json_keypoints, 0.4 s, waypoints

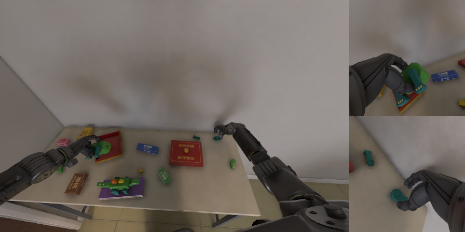R 590 -421 43, 0 0 -100, 100 1 0, 44, tips 13 11 104, 20 68 105, 5 68 105, -8 33 56, -18 33 51. L 513 252 242, 22 -42 -88, -95 12 -29, 43, tips 13 -13 105, 19 -69 106, 5 -69 106, -7 -26 66, -16 -28 65. Base. Camera 134 -17 745, 70 -15 -70, -21 -98 0
{"right": {"points": [590.7, -421.7, 163.2, 558.4, -421.7, 43.3, 622.5, -421.0, 43.2], "thumb": [12.6, 10.9, 104.2], "index": [20.0, 67.5, 105.1], "middle": [5.3, 67.6, 105.0], "ring": [-8.2, 33.3, 55.6], "little": [-18.0, 32.8, 50.5]}, "left": {"points": [487.2, 302.1, 348.1, 483.0, 255.7, 233.0, 543.1, 248.5, 251.1], "thumb": [12.7, -13.0, 104.6], "index": [19.3, -68.8, 105.5], "middle": [5.4, -68.9, 105.7], "ring": [-7.3, -25.7, 66.0], "little": [-16.2, -27.5, 64.7]}, "base": [0.0, 0.0, 0.000]}

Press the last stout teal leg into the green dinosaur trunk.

{"right": {"points": [592.6, -416.7, 133.7, 560.6, -416.8, 13.8, 624.2, -416.2, 13.7], "thumb": [12.7, 10.8, 104.2], "index": [20.0, 67.6, 105.1], "middle": [5.2, 67.6, 105.0], "ring": [-8.3, 33.4, 55.5], "little": [-18.1, 32.6, 49.8]}, "left": {"points": [487.0, 302.1, 348.4, 489.9, 254.8, 235.5, 535.8, 249.3, 249.4], "thumb": [16.8, -53.7, 89.3], "index": [17.8, -44.6, 99.5], "middle": [5.0, -45.5, 97.6], "ring": [-7.5, -25.8, 65.8], "little": [-14.9, -28.1, 65.4]}}
